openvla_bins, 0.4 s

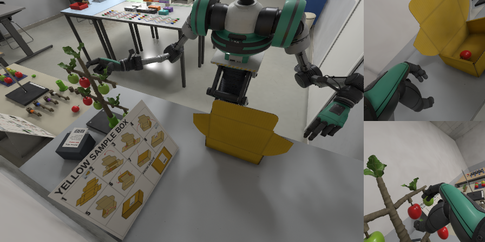R -407 -213 789, -49 78 -39, -82 -56 -9, 59, tips 15 10 125, 24 84 126, 6 85 125, -10 40 66, -21 39 59. L 512 47 674, -10 75 65, 75 -37 55, 47, tips 15 -16 124, 24 -78 125, 6 -78 125, -9 -40 66, -21 -39 60. Base. Camera 1497, -6 -66 -75

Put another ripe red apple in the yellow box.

115 147 118 128 128 128 157 128 128 128 128 128 128 128 128 128 128 128 128 128 128 128 128 128 128 128 128 128 125 128 128 128 128 128 128 128 128 128 128 128 128 128 128 128 128 128 128
